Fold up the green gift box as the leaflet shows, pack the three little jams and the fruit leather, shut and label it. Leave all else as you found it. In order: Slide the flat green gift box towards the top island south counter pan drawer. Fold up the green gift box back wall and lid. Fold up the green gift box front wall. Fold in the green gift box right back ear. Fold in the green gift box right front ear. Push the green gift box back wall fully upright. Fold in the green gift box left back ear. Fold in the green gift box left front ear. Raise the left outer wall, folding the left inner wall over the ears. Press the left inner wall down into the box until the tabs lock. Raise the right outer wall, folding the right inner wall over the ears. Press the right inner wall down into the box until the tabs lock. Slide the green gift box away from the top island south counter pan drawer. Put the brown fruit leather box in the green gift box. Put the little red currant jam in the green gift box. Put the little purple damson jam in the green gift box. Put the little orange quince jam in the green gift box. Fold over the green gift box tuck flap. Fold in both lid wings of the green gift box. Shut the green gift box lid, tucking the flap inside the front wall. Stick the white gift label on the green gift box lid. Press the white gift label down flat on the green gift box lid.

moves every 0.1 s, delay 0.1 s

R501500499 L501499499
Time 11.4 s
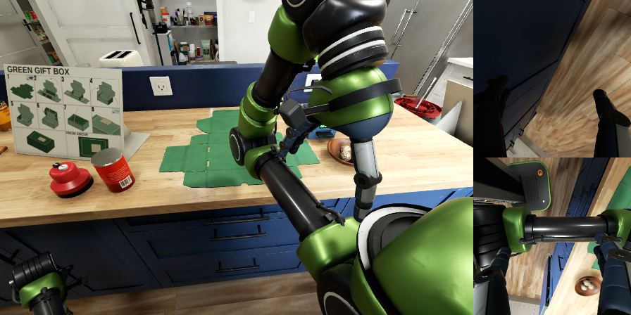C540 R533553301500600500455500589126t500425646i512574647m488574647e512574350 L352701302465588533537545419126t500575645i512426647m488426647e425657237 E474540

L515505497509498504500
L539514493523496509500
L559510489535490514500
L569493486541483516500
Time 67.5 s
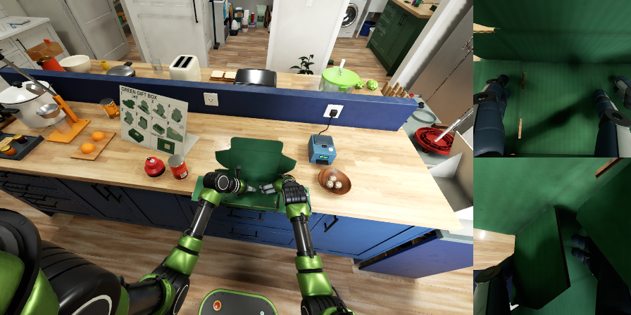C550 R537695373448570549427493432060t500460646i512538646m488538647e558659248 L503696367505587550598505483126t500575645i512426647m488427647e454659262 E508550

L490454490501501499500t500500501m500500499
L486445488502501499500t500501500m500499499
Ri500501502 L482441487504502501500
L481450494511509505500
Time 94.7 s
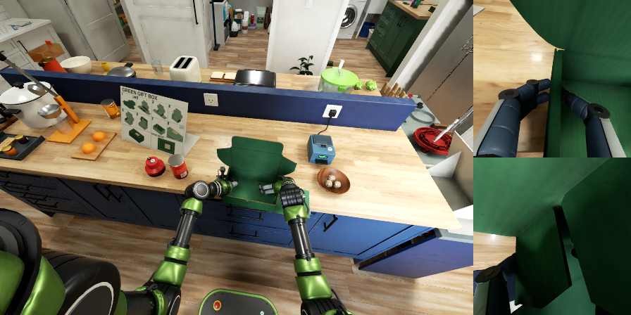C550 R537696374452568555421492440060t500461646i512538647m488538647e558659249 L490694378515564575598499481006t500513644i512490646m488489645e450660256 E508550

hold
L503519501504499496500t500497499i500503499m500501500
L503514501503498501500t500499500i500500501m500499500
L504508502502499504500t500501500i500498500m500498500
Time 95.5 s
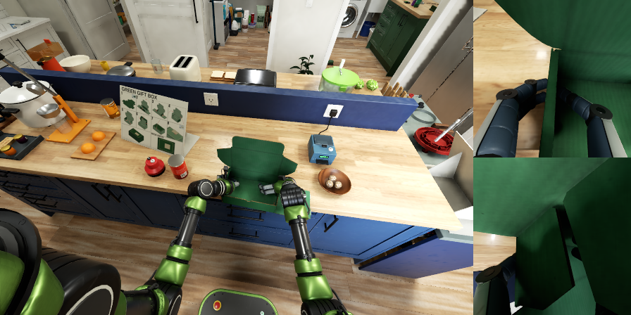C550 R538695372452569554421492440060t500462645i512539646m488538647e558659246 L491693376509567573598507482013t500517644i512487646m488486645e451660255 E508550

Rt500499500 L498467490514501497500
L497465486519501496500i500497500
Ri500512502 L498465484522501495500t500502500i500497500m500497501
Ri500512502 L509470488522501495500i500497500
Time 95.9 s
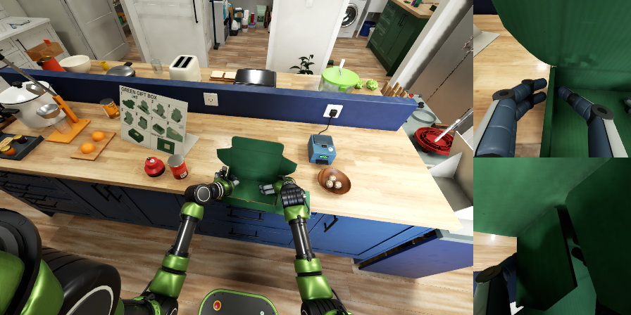C550 R538696373452569554421492440060t500461645i512540646m488538647e558659246 L491682373511554583598507482017t500518645i512483646m488484645e449660248 E508550

Ri500512502 L520477493520501496500t500502501m500497502
Ri500512502 L524490497514501498500t500502501i500498501m500498501
L521502497
L513509498
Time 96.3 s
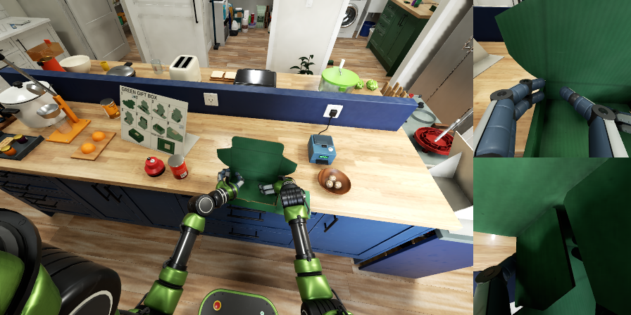C550 R538696373452569554421492440060t500461645i512539646m488538647e558659247 L497674371514535593598507483023t500521645i512480646m488481647e447659240 E508550

Ri500511503 L507512499
L502512500
L500511501
L500508501
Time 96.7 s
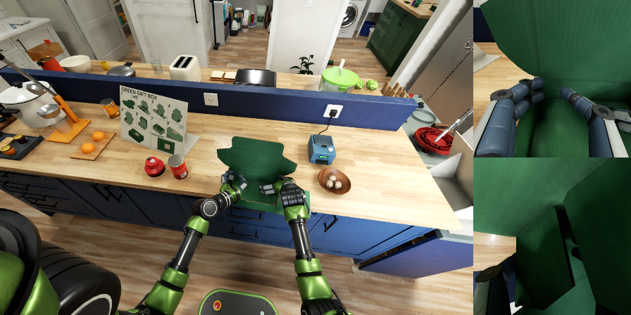C550 R538696373452569554421492440060t500461645i512539646m488538647e558659246 L500678370514534593598508483024t500521645i512480647m488481647e446659240 E508550

hold
Lm500499500
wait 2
Ri500511502 L499506501
L499510501
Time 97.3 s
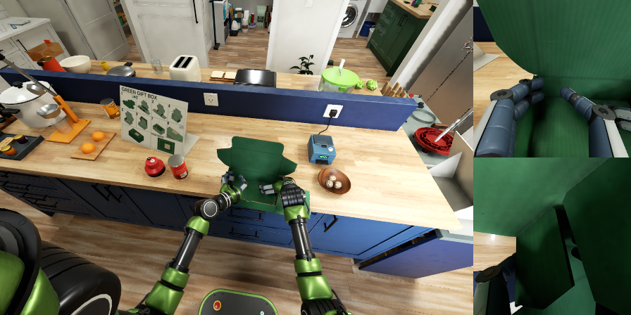C550 R538696373452569554421492440060t500461645i512538647m488538647e558659247 L500679371514534593598508483024t500521645i512480647m488480646e446659241 E508550

L499513501499500499500
L499516501
L499517501m500498501
hold
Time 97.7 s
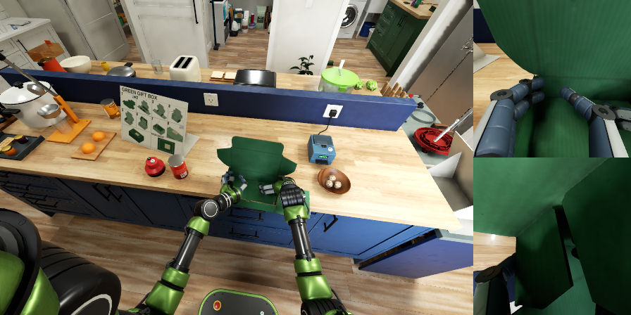C550 R537696373452569554421492440060t500461646i512538647m488538647e558659247 L500679371513533594598509483023t500521645i512480647m488481646e446659242 E508550

hold
hold
R499516498t500499500i500514502m500502500 L499508501497501497500t500504500i500496500m500493502
Rt500498500 L498501502497502497500t500506500i500494500m500490502
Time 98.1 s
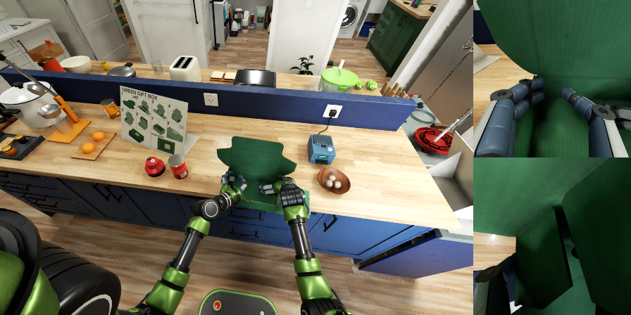C550 R537696373452569554421492440060t500460646i512538647m488538647e558659248 L499679372512533594598510483024t500521646i512480647m488481646e446659242 E508550

Ri500515502 L498493503498503497500m500489502
L499485504499503498500m500488502
Ri500514501 L507474505497504502500m500488501
L517467504494506507500m500498500
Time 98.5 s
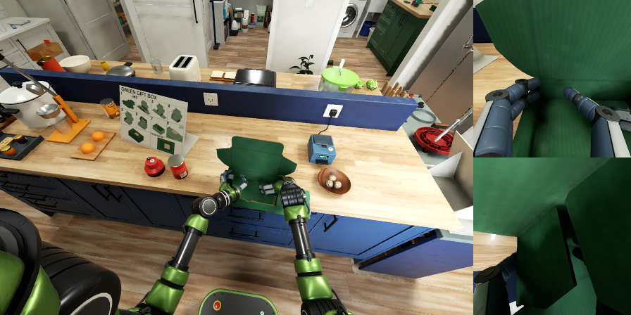C550 R538695373452569554421492440064t500459646i512539647m488539646e558659246 L500676371516535592598509480037t500527646i512474647m488471648e447659241 E508550

L527467507492507511500m500504499
L530472512491507512500
Ri500515502 L524482519493504509500m500504499
L515491525496502505500
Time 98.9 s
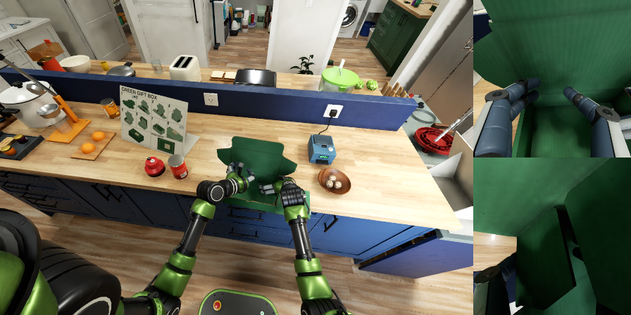C550 R538696373452569554421492440064t500459646i512539646m488539646e558659247 L508666374518544588594518472037t500527646i512474647m488473647e450660251 E508550

L508498524
L504501522
L503502519
L502502516
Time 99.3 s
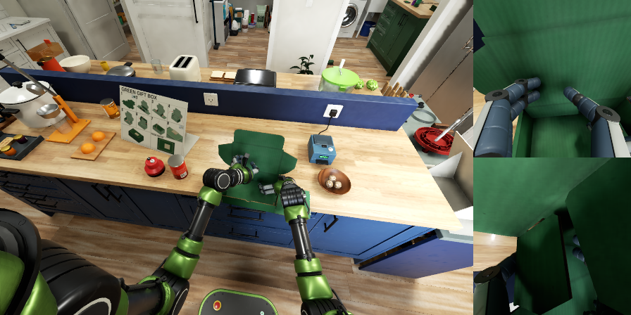C550 R538696373452569554421492440064t500459646i512540646m488539646e558659246 L512665381518547586593520470036t500527646i512474647m488474647e454659261 E508550

Ri500515502 L500500506
R498515497t500501500 L498498493i500499500
R498511497 L494498479496500501500
R498506498 L489501468492500502500
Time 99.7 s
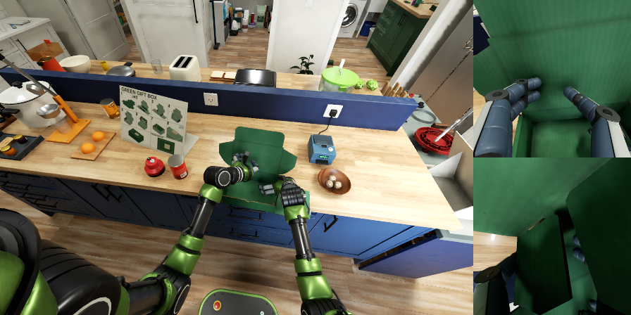C550 R538696373452569554421491439064t500459646i512540646m488539646e558659246 L512665382517547586593520470036t500527646i512475646m488474647e455659263 E508550

R498501499500499496500 L483509464486500503500
R499497500500499497500i500515501 L479518463480500504500
R506490501499499499500i500510500 L481526471474500505500
R515483501498500502500i500503499 L488534481469500507500
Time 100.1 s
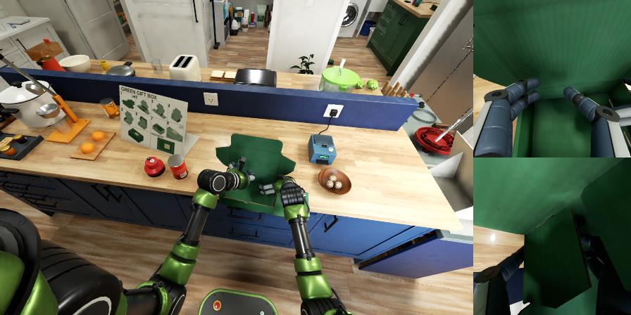C550 R538695372453571552421492439070t500459646i512552648m488539646e558659246 L506669370516562577593517467036t500527646i512474646m488474647e453659256 E508550

R524477496496502505500i500491499 L499539492464500508500
R528475489494503506500i500487499 L508542499462500509500
R525473475492503508500i500489499 L509540501471500507500
R520471464489503510500 L506537500482500504500
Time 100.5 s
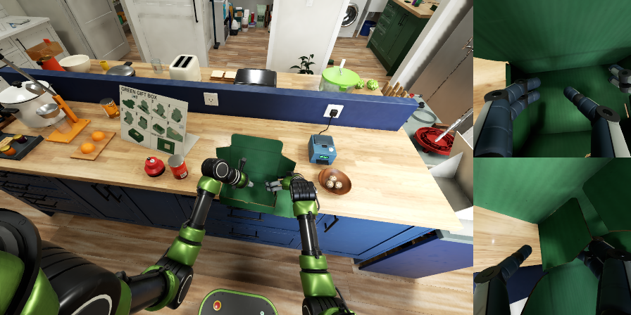C550 R545688370450571550420485441066t500459646i512544647m488539646e559659247 L506683367509588546592511461036t500527646i512474646m488474647e456658267 E508550

R514473459488507517500 L502532498
R510475462489513526500 L500527498
R509480470490521535500i500499500 L499522498
R510484479490527541500 L499517499
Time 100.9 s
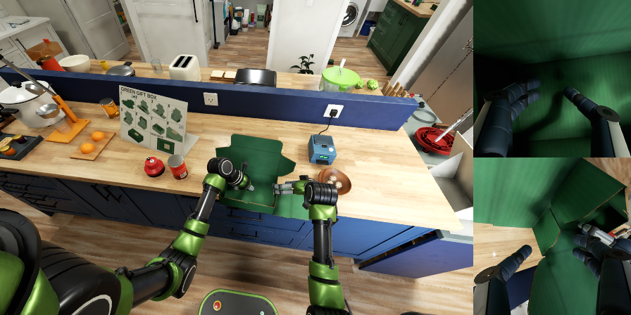C550 R550679358440565547421460453064t500459646i512541647m488540646e560659242 L507694366507593536591508460036t500527646i512474646m488474647e458656273 E508550

R511486485489531543500 L500511500
R513487488489532544500
R514489489487532544500 L499507500
R515491491486532543500 Lt500502501
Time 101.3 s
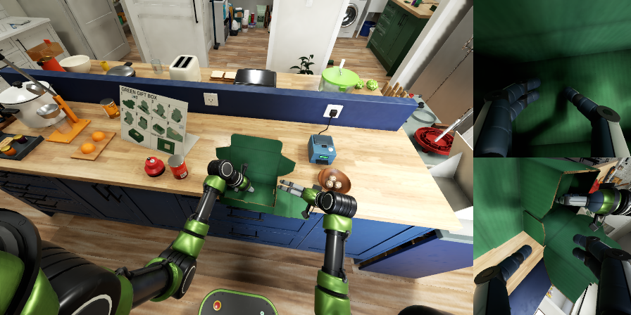C550 R554673353433539563441421486064t500459646i512540647m488540646e559660236 L507696367508593537591508460035t500526645i512474646m488473646e458656273 E508550

R516492491484532543500
R517493491483532542500 Lm500502500
R518495490481532542500 Lt500503501
R518497490480531542500
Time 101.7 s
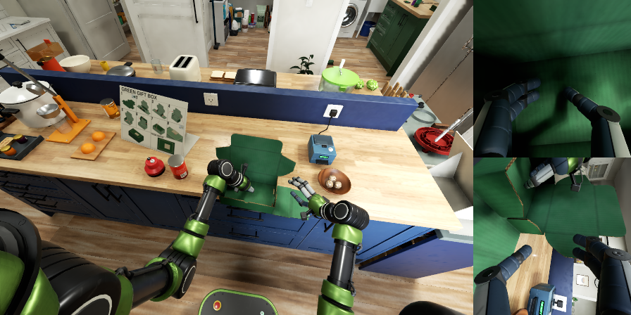C550 R560670351446522581488402518064t500459646i512540647m488540646e558660231 L507695367508593537591508460035t500526645i512474646m488473646e458656273 E508550

R518499490478530542500
R518501489477529542500 Lm500502501
R518503488475527542500 Lt500503502
R517505486474526542500
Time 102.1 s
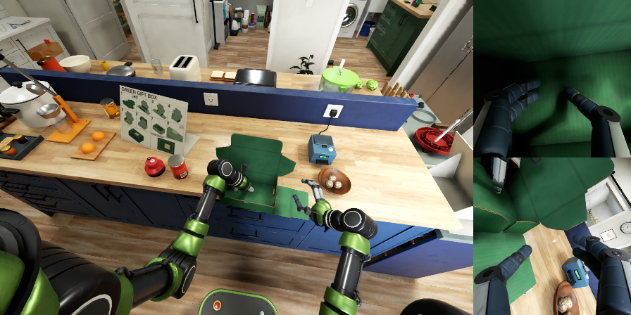C550 R567670348466523591543418537064t500459646i512540647m488540646e556660228 L507695367508593537591508460036t500526645i512474646m488474646e458656273 E508550

R517507484472524542500 Lt500503502
R516509483471522542500
R515510480469520542500 Lt500504501m500502500
R515512476471518540500
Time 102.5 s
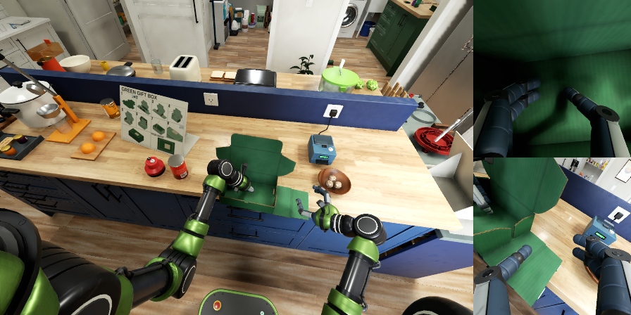C550 R573672342477540589585463539064t500459646i512540647m488540646e555659228 L507695367508593537591508460035t500526646i512474646m488474647e458656274 E508550

R516521467486514531500
R517532459502512519500
R514543461514511510500
R509549469518512505500 Lt500504501
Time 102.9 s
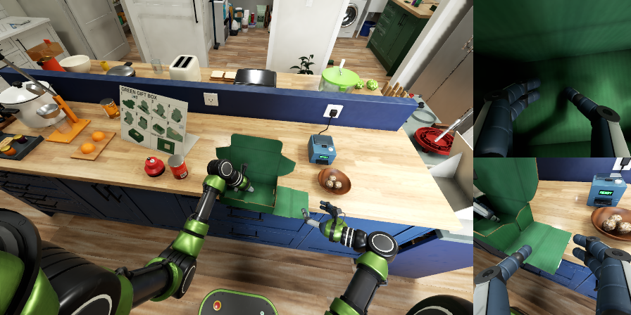C550 R578680331476544586596500527064t500459646i512540647m488540646e551659226 L507695367508593537591508460036t500527645i512474646m488474647e458656273 E508550

R504552482516512503500
R500551492514513502500
R499545501512516501500
R499538507511519500500
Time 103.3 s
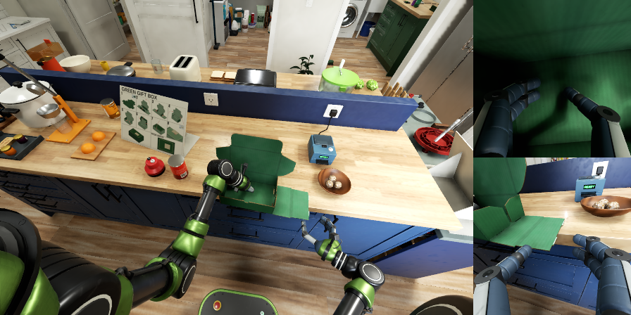C550 R580697325487526596599500513064t500459646i512540647m488540646e543657221 L507695367508593537591508460036t500527645i512474646m488474647e458656274 E508550

R500526513508520500500 Lt500505502
R502515517504519500500
R503507521501517500500
R503503522500515500500
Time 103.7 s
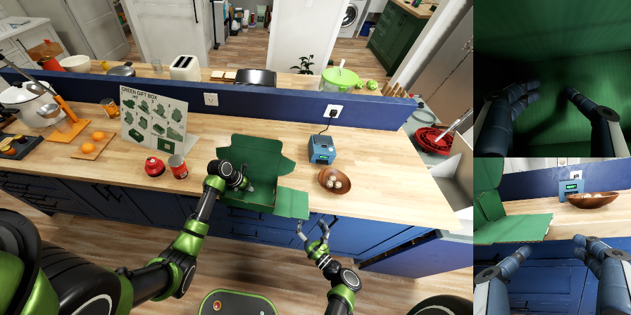C550 R581705330509517598600500491064t500459646i512540647m488540646e542657217 L507695367508593537591508460036t500527646i512474646m488474647e458656274 E508550

R502501517
hold
hold
hold
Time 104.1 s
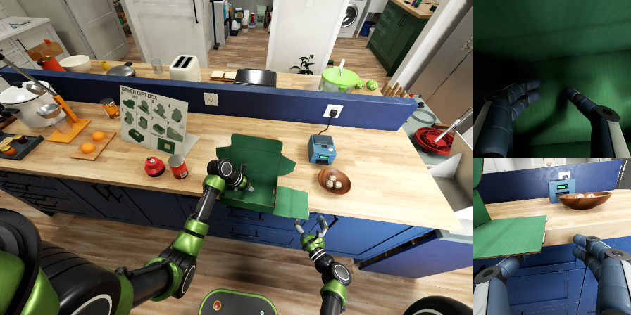C550 R582705335519517597598500480064t500459646i512540647m488540646e545657215 L507695367508593537591508460036t500527646i512474646m488474647e458656274 E508550

hold
hold
Lm500501500
R500500501
hold
Lt500506501
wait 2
R496492500498499500500t500505500i500495500m500495500
R492483500497496500500
R493472501497493501500t500505500i500495500m500495500
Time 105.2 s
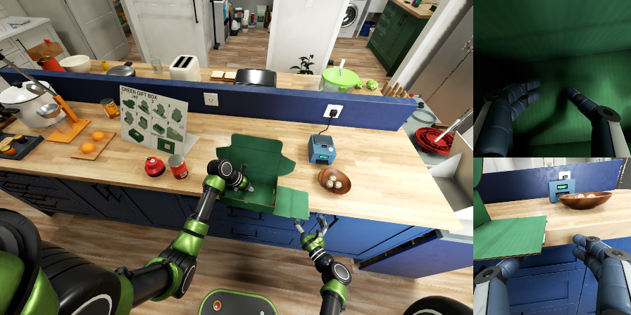C550 R582705335519517597598500481062t500460646i512539647m488539647e545657214 L507695367508593537591508460036t500527645i512474646m488474646e458656273 E508550

R496467502497489502500t500502500i500498500m500499500
R497465503497485503500t500508498i500494499m500494499
R495465504498481505500t500513497i500490498m500490498
R491467505499481506500t500512497i500490498m500490498
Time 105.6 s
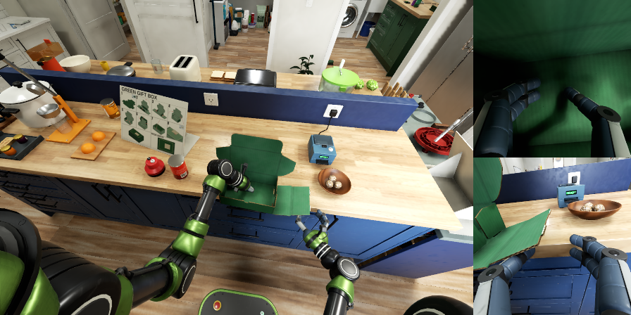C550 R579695336508521597600501492051t500466645i512534646m488534646e544656214 L507695367508593537591508460036t500527645i512474646m488474646e458656274 E508550

R487468508499484508500t500494502i500502501m500503501 Lm500500501
R483471511500487508500t500489503 Lm500499500
R480472513500490509500t500487503 Lm500499500
R477477514502493512500t500492501
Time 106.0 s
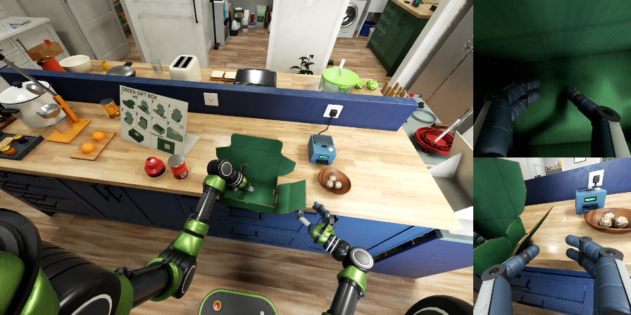C550 R575684338487522597599509511045t500469645i512530646m488531646e547658220 L507695367508593537591508460036t500527645i512474646m488474647e458656273 E508550

R474480515503496514500 Lt500506502
R471484515504498516500
R469488514505499517500t500499500
R466492514506503518500t500501500
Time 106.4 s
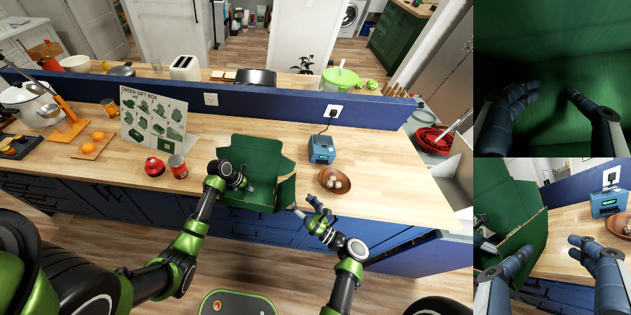C550 R566677343478517596596523518054t500462646i512532647m488533647e550658220 L507695367508593537591508460036t500527645i512474646m488474646e458656273 E508550

R464496513506507518500 Lm500500501
R463498513506511518500t500502500
R464501513505513517500t500501499
R467504513504517516500t500501499
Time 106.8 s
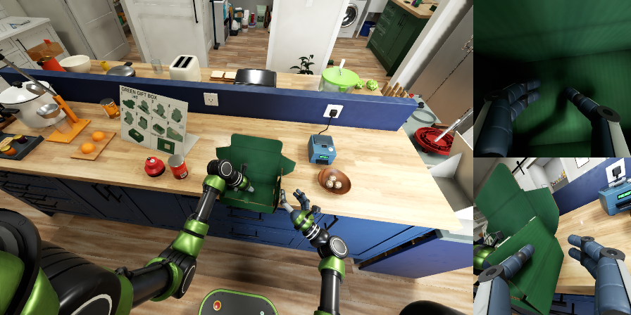C550 R555674347482506598590542514052t500464646i512532647m488533647e552658217 L507695367508593537591507460036t500527645i512474646m488474646e458656273 E508550

R471509513503519515500
R476514512502520512500
R481518512500520507500t500499500 Lt500507502
R487519512499517501500
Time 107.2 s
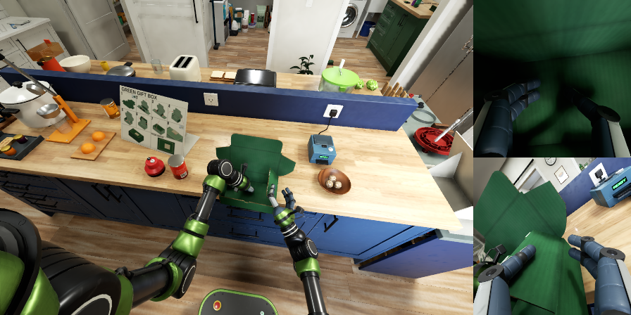C550 R545675352502500600582557499050t500466645i512533647m488533647e559658215 L507695367508593537591508460036t500527645i512474646m488474647e458656274 E508550

R492517513498513497500
R497512514498508495500t500500501
R501508515498504496500t500501501
Lt500507502
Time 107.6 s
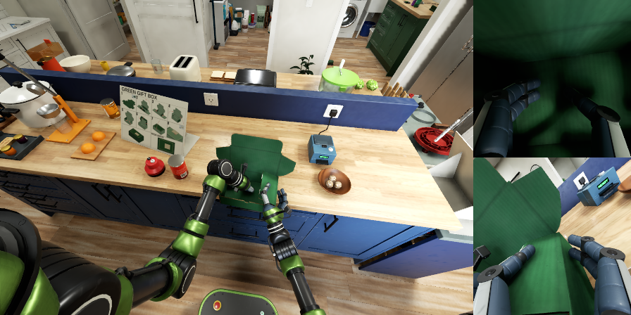C550 R542681356518501598581557485051t500465645i512533647m488533647e562659220 L507695367508593537591508460036t500527646i512474646m488474647e458656274 E508550

R502502507m500499500
hold
Rt500502500
hold
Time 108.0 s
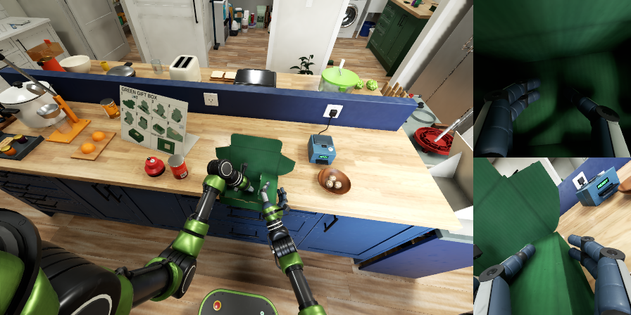C550 R542682358519502598582555483051t500465646i512533647m488533647e562659222 L507695368508592537592508461035t500526646i512474646m488474647e458656274 E508550

Rt500502499
R500501504499500497500 Lt500508502
R499503505495498493500
R498504506491497489500
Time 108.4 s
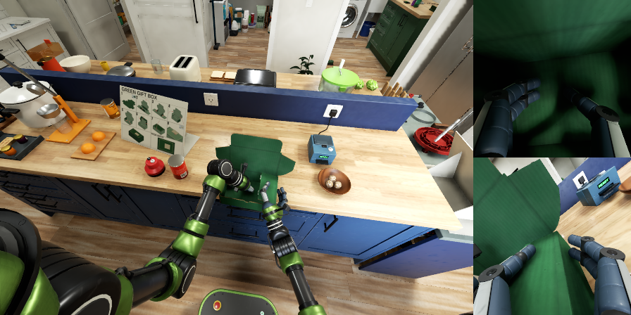C550 R542682358518503598583553483050t500466645i512533647m488533647e562659222 L507695368508592537592508461035t500527646i512474646m488474647e458656274 E508550

R498506505489496487500
R498506503487496487500
R498507501486496487500
R499506500488497490500
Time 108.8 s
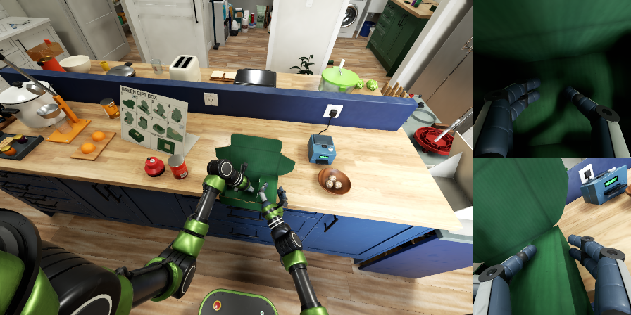C550 R541685359514514598591538482049t500467645i512533647m488534647e561659220 L507695367508593537592508461035t500527646i512474646m488474647e458656274 E508550

R500504500492499494500t500500501 Lt500509501m500500499
R501502500496500497500
hold
Rt500499500 Lm500499500
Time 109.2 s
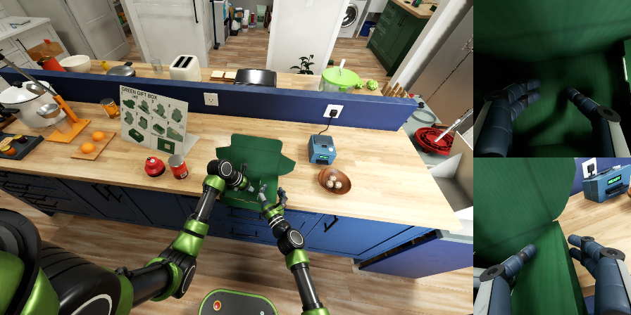C550 R541686359513521597594530481049t500467646i512533647m488534647e561658219 L507695367509593537592507460036t500527645i512474646m488474646e458656273 E508550

Lt500508502
R500501500499500500500t500501500i500496500m500495500 Lm500499501
R500502501494498498500t500501500i500495500
R500502503488497495500i500495500m500499500
R500503504483496493500i500495500
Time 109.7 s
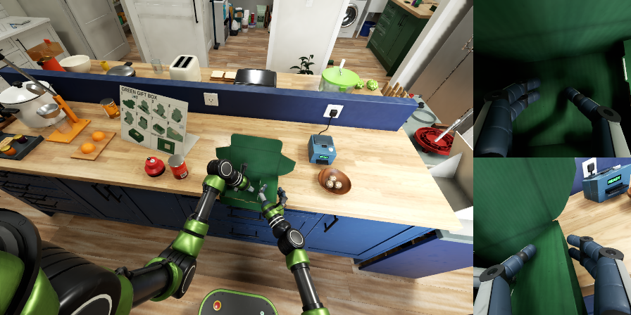C550 R541686359513523597594529481047t500467646i512530647m488532647e561658218 L507695367509593537592507460036t500527645i512474646m488474646e458656273 E508550

R501504506480496492500t500507499i500496499m500494499
R502506508478496492500t500517496i500490497m500486497 Lm500499501
R504507509477497491500t500525491i500482494m500479494
R505508511477499491500t500522492i500480494m500479494
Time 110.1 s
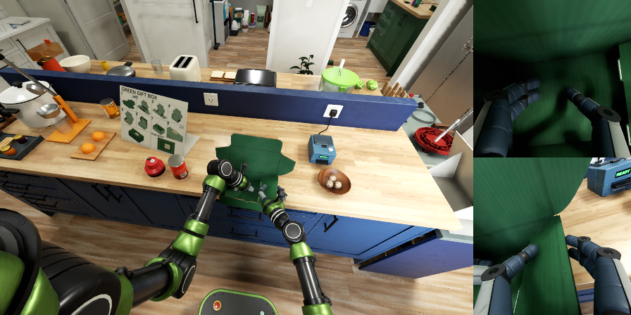C550 R540687360511540591597516481040t500471645i512527646m488531646e561659221 L507695368508592537592508461036t500527645i512474646m488474646e458656274 E508550

R504509513477499491500t500515495i500479494m500479495
R503511513476500491500t500505500i500487498m500486497
R501511512476500491500t500498503i500494500m500494500 Lt500508502
R501514510477501490500t500494504i500498501m500499501
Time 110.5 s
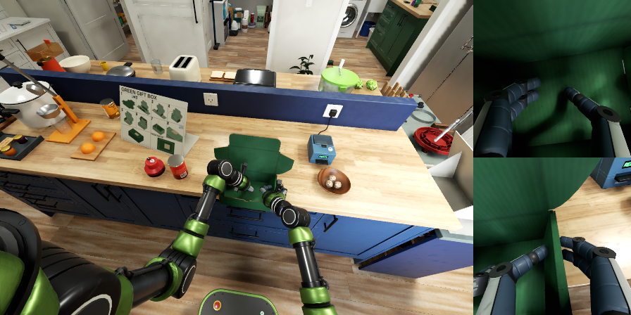C550 R542689363515560578598501480014t500487640i512518644m488519644e559660231 L507695368508592537592508461037t500528645i512474646m488472647e458656274 E508550

R502515510477502489500t500493502i500499500m500501501 Lm500501500
R502512507482502490500t500494502i500500501m500503501 Lm500501500
R501507504t500496501i500501500m500504501 Lm500501500
Rt500497501i500501500 Lt500506502
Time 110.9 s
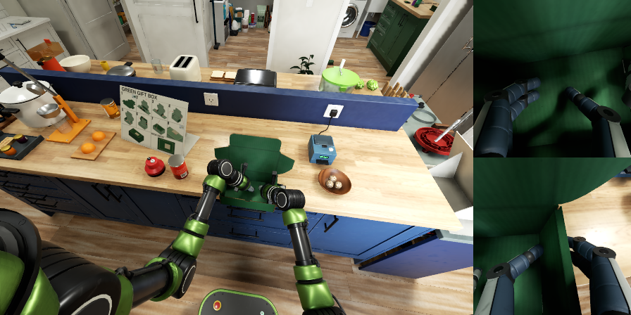C550 R543694365525575561597484480026t500478644i512520646m488520645e558659243 L507695367509592537592507460038t500529646i512474646m488473647e458656273 E508550

Ri500501500m500503501
Ri500501500 Lt500505502
Lm500501500
Ri500503501
R501500500t500499500i500497501m500495500 Lt500505501
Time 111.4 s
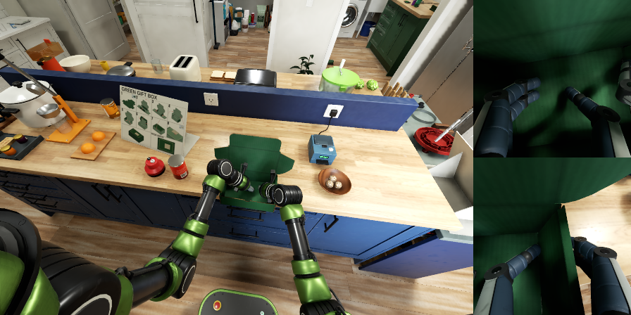C550 R543694365527577558596481480032t500474645i512522646m488524646e558659245 L507695367509593537592507460037t500528646i512474646m488473647e458656273 E508550

R503500499500500501500
R505500499500500503500i500495500
R505499499501500504500t500499500i500495500m500495500 Lt500504501
R506499499501500505500i500495500m500495500
R505499499501500506500t500500501i500495500m500495500 Lm500502499
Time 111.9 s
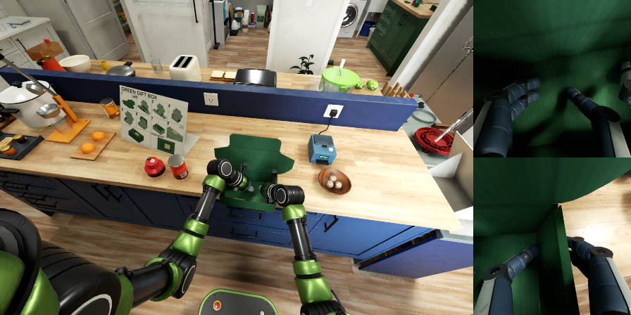C550 R544694365525578558597483481030t500471645i512518647m488519646e558659245 L507695367509593537592507460038t500528646i512474646m488474647e458656273 E508550

R504499499501500505500t500500501i500495500m500495500
Rt500501500i500495500m500495500 Lt500503501
Ri500495500m500495500 Lm500500501
Ri500495500m500495500
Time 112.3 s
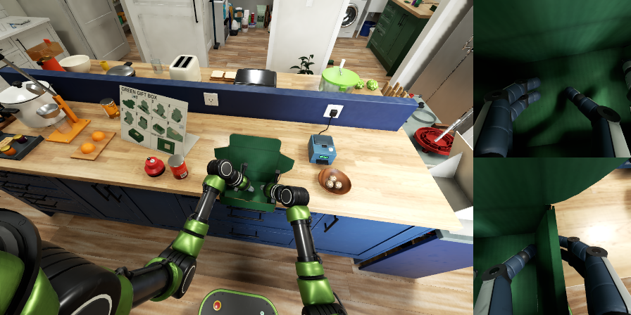C550 R545694365520578559597489481028t500468646i512512647m488513647e558659244 L507695367509593537592507460036t500528646i512474646m488475646e458656273 E508550

Rt500502499i500499500m500495500 Lm500499500
Rt500505499i500496499m500498499
Rt500516496i500489495m500491496 Lm500498500
Rt500525492i500483492m500485492
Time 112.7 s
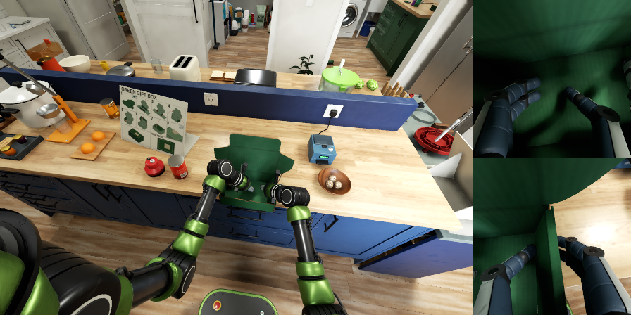C550 R545694365520578559597489480025t500468646i512510647m488509647e558659244 L507695367509593537592507460036t500527646i512474646m488475646e458656273 E508550

Rt500527490i500480490m500482491
R500499500t500523492i500482491m500484492
Rt500507498i500492497m500493497 Lt500504501
Rt500492502i500503501m500503501 Lm500499501
